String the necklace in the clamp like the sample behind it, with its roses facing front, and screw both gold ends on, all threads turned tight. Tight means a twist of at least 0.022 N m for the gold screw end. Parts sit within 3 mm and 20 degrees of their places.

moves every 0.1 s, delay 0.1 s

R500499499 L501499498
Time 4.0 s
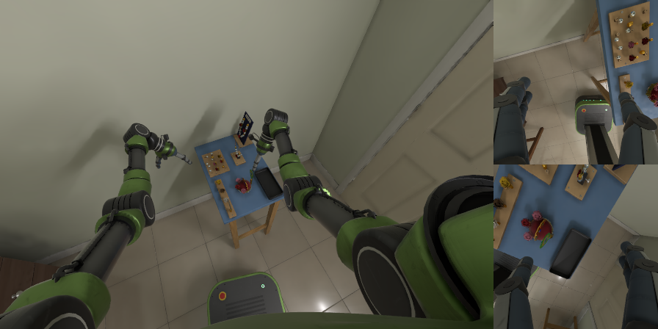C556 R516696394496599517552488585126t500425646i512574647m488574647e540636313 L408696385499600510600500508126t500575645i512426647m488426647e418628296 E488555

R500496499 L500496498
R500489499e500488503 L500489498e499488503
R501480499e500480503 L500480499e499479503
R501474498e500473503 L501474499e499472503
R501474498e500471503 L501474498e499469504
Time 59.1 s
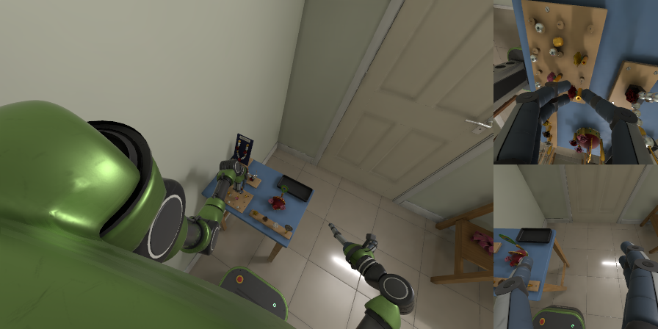C556 R595689296532564570591500459126t500425646i512574647m488574647e529654192 L490741372505598481552514584015t500516645i512484647m488485647e460657288 E532556

L511465508501501501500
L519457514501502502500
L526452521502502502500
L530452524501503502500
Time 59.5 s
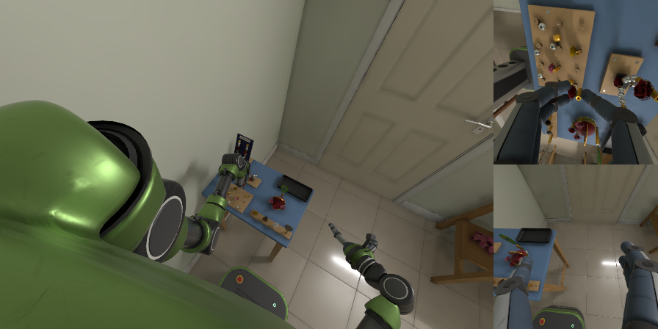C556 R595689296532564570591500459126t500425646i512574647m488574647e529654192 L494730376503598482553514584015t500516645i512484647m488485647e461657289 E532556

L533455526501503502500
L534460526501503502500
L530469523501502501500
L524480519
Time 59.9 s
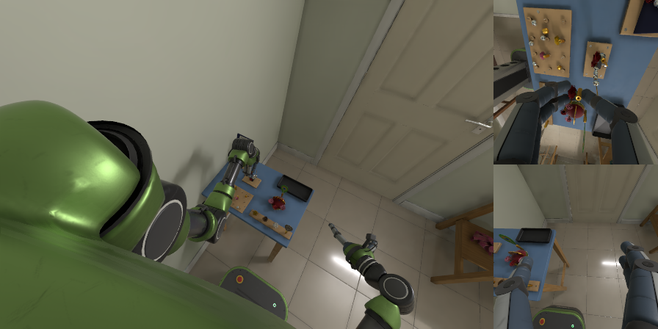C556 R595689296532564570591500459126t500425646i512574647m488574647e528654192 L504716384500599483555514582015t500516645i512484647m488485647e465654296 E532556

L515493511501501500500
L508502506
hold
hold
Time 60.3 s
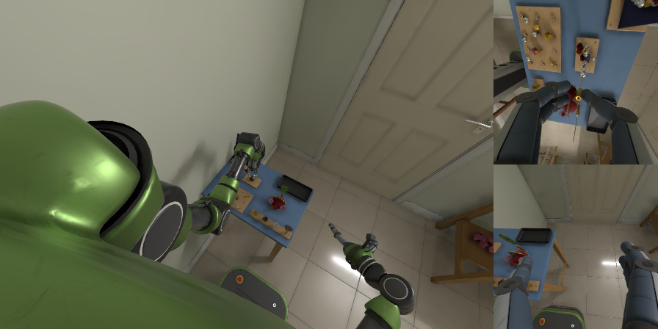C556 R595689296532564570591500459126t500425646i512574647m488574647e528654192 L509714388500599484556514582015t500516645i512484647m488485647e468652302 E532556

hold
L500500499
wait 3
L499501499
L499503498
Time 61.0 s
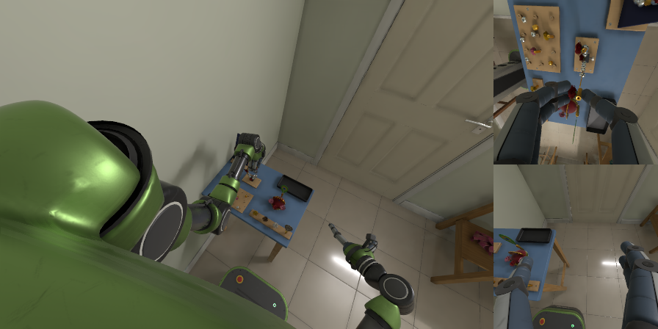C556 R595689296532564570591500459126t500425646i512574647m488574647e528654192 L510714388500599484556513582015t500516645i512484647m488485647e469652302 E532556

L499505498499500500500
L499505498
L499504499
L500504499499500501500
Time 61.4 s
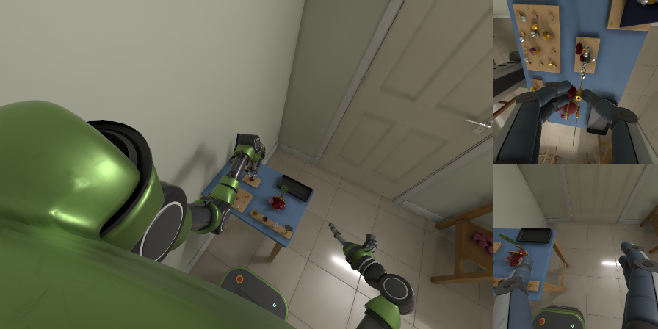C556 R595689296532564570591500459126t500425646i512574647m488574647e528654192 L509716388500599483556514582015t500516645i512484647m488485647e469652303 E532556

L500503499
L500502499
L500501499500500500500
hold
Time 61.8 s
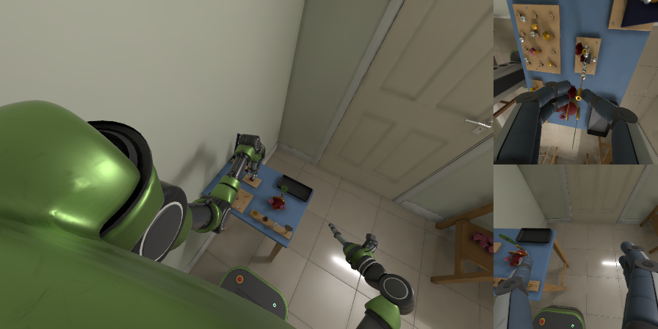C556 R595689296532564570591500459126t500425646i512574647m488574647e528654192 L509717388499598482556515582015t500516645i512484647m488485647e469652303 E532556

hold
L499510499
L499520499
L499527499
L500528499
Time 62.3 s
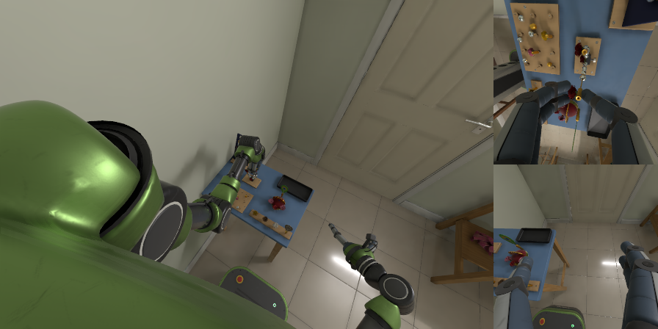C556 R595689296532564570591500459126t500425646i512574647m488574647e528654192 L509720388499598482556515582015t500516645i512484647m488485647e469652304 E532556

L500523499
L500515499
L499507499
hold
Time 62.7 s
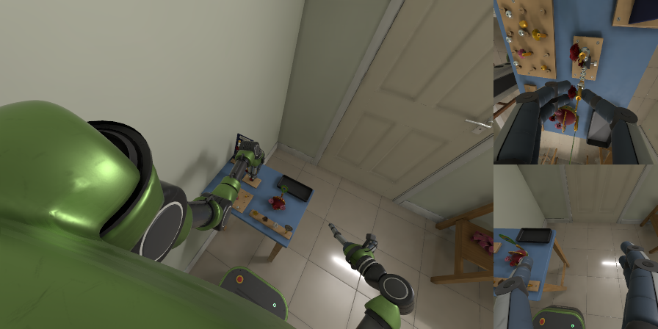C556 R595689296532564570591500459126t500425646i512574647m488574647e528654192 L509728388499598482556515582015t500516645i512484647m488485647e470651305 E532556

Lt500495499i500505498m500504499
hold
hold
Lt500498499i500502499m500502499
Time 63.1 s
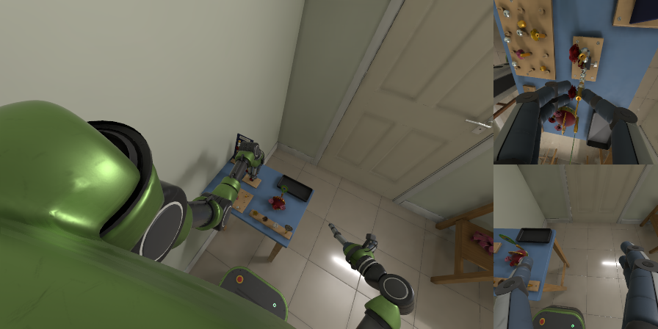C556 R595689296532564570591500459126t500425646i512574647m488574647e528654192 L509729388499598482556515582015t500517646i512485646m488485647e470651305 E532556

Lt500500499i500500501m500501500
Lt500501500i500498501m500498500
Lt500502500i500497500m500497500
Lt500504500i500496500m500496500
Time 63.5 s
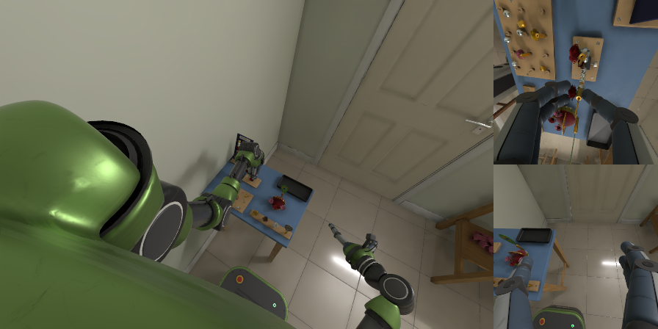C556 R595689296532564570591500459126t500425646i512574647m488574647e528654192 L509729388499598482556515582017t500518645i512484647m488484647e470651305 E532556

Lt500505500i500495500m500495500
Li500496500
hold
hold
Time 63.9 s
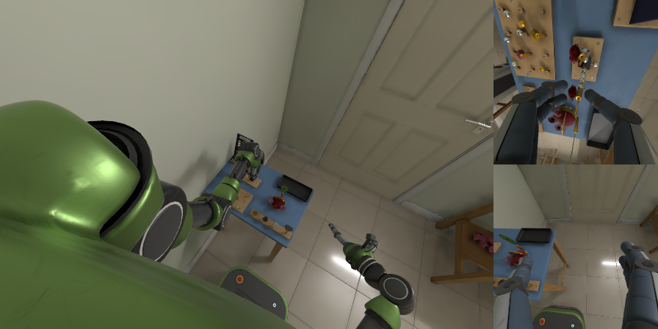C556 R595689296532564570591500459126t500425646i512574647m488574647e528654192 L509729388499598482556515582026t500522646i512479647m488479647e470651305 E532556

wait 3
L505497494t500498499i500502499m500502499
L509495488t500495499i500504499m500504499
L507495476501500500500t500499500i500501500m500501500
L501497465502500500500t500497499i500503499m500503499
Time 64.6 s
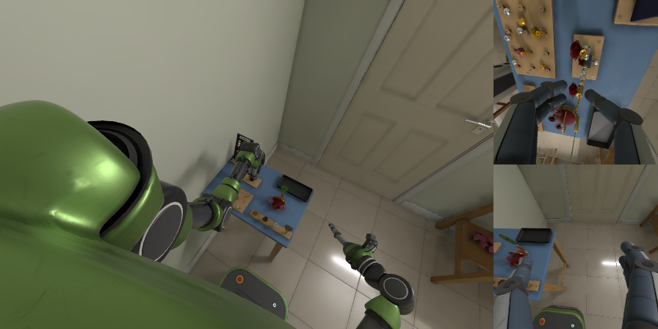C556 R595689296532564570591500459126t500425646i512574647m488574647e528654192 L510728387499598482556515582024t500521645i512480646m488480646e470651304 E532556

L484503455504500500500t500499500i500501500m500501500
L469509451506499500500t500498500i500502500m500502500
L457513449507499500500t500498500i500502500m500502500
L452515449508499500500t500500501i500500501m500500501
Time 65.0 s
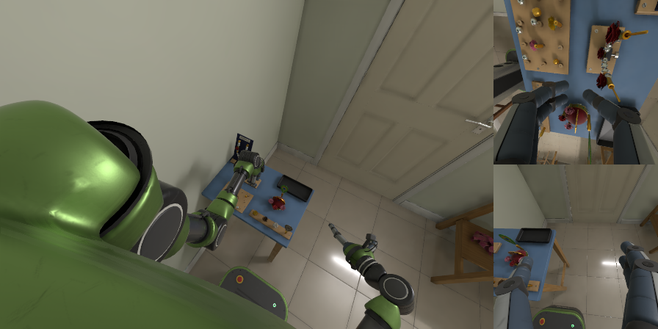C556 R594689296532564570591500459126t500425646i512574647m488574647e528654192 L507729375499599486556512582020t500519645i512482646m488482646e464656289 E532556

L450516450508500500500t500499500i500502500m500502500
L452518452508500500500t500501500i500499500m500499500
L459520459507500500500t500501500
L468521468505499500500i500499500m500499500
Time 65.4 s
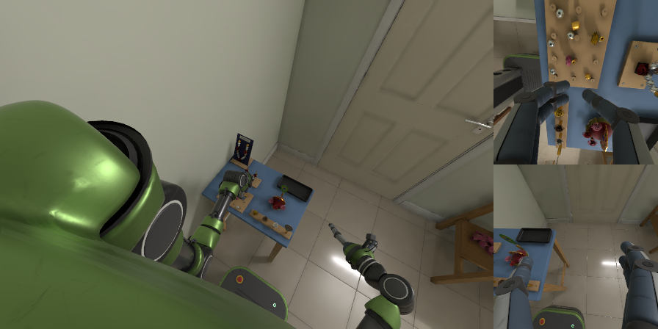C556 R595689296532564570591500459126t500425646i512574647m488574647e529654193 L492734359500600495555504583018t500518645i512483646m488483646e455658267 E532556

L480520479
L490518489
L496512496
hold
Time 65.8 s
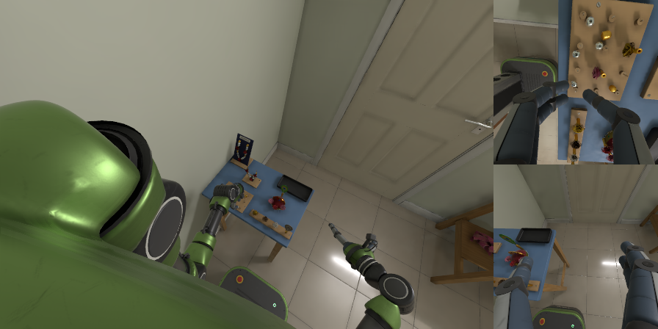C556 R595689296532564570591500459126t500425646i512574647m488574647e529654193 L483741351500600500554500584020t500519645i512482646m488482646e453658258 E532556

L499502499
hold
hold
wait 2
L500507500
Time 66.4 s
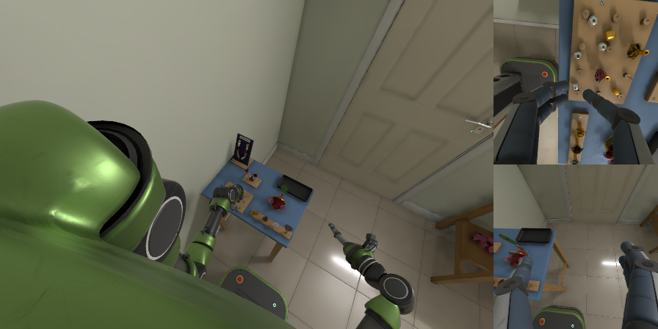C556 R595689296532564570591500459126t500425646i512574647m488574647e529654193 L483743351500600500554500584020t500519645i512482646m488482646e453658258 E532556

L500513500
L500517500
L499517499501500500500
L499514500
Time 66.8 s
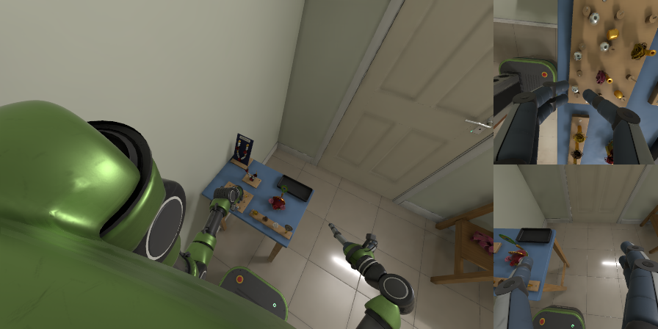C556 R595689296532564570591500459126t500425646i512574647m488574647e529654193 L483746351500600499554501584020t500519645i512482646m488482646e453658259 E532556

L500511499
L500507499
L500505499
hold
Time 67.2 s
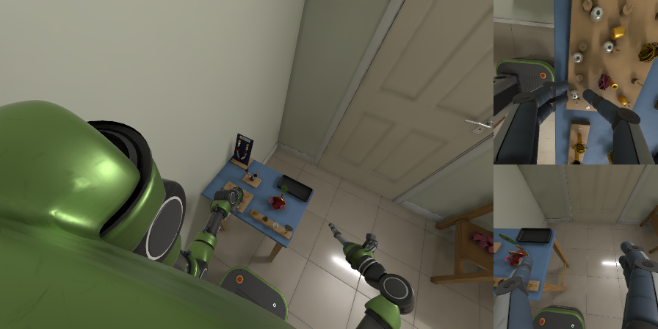C556 R595689296532564570591500459126t500425646i512574647m488574647e529654193 L483750351500600500554500584020t500519645i512482646m488482646e454658260 E532556

hold
hold
hold
Lt500496500i500505500m500505500
hold
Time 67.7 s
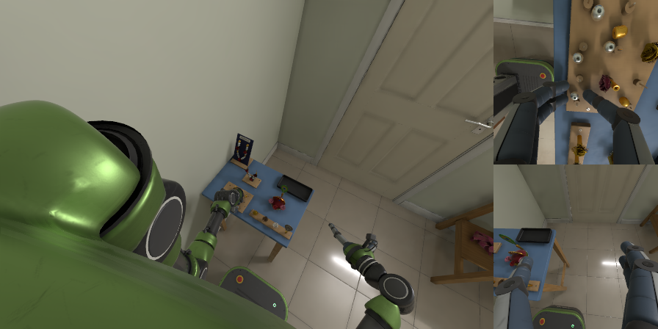C556 R595689296532564570591500459126t500425646i512574647m488574647e529654193 L483751351500600500554500584020t500519645i512482646m488482646e454658261 E532556

Lt500496500
Lt500496500i500505500m500505500
Lt500496500i500505500m500505500
Lt500496500i500505500m500505500
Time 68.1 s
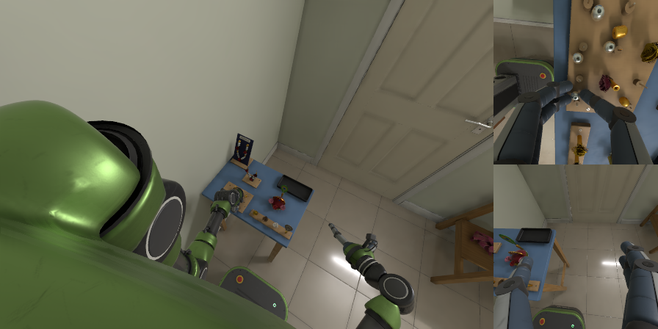C556 R595689296532564570591500459126t500425646i512574647m488574647e529654193 L483751351500600500554500584009t500514645i512488647m488488647e454658261 E532556

Lt500501500i500505500m500501500
Lt500501500i500505500
Lt500499500i500501500m500502499
Lt500496499i500500499m500503499
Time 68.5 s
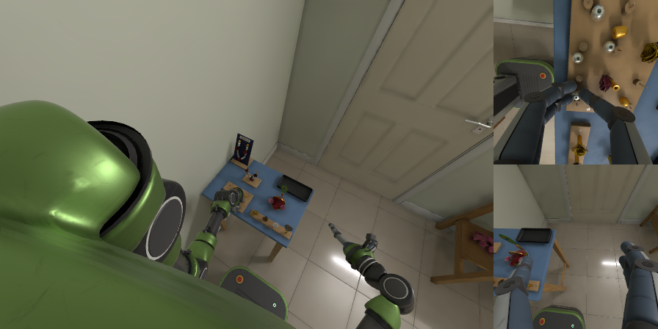C556 R595689296532564570591500459126t500425646i512574647m488574647e529654193 L483751351500600500554500584006t500514645i512493647m488489647e454658261 E532556

L500499499
L500496499
L499492499
L499488499
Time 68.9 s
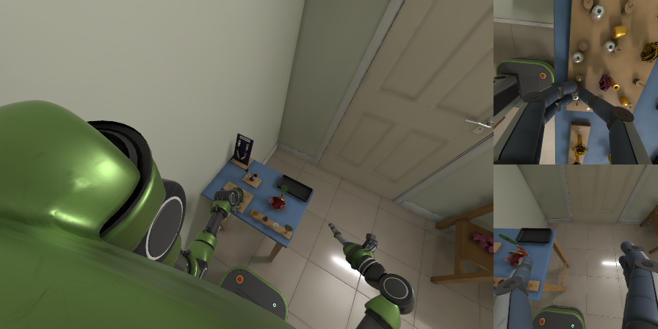C556 R595689296532564570591500459126t500425646i512574647m488574647e529654193 L483750351500600500554500584004t500512645i512493646m488489647e454658260 E532556

L499485499
L500482499
L500483500
L500488500
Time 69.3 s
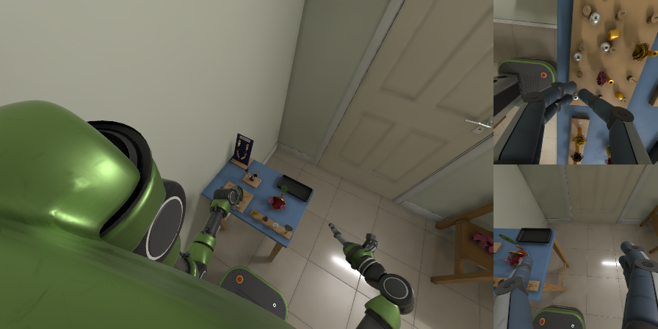C556 R595689296532564570591500459126t500425646i512574647m488574647e529654193 L483745351500600500554500584004t500512645i512493646m488489647e453658259 E532556

hold
hold
hold
L501489503500502500500
L503478509500505501500
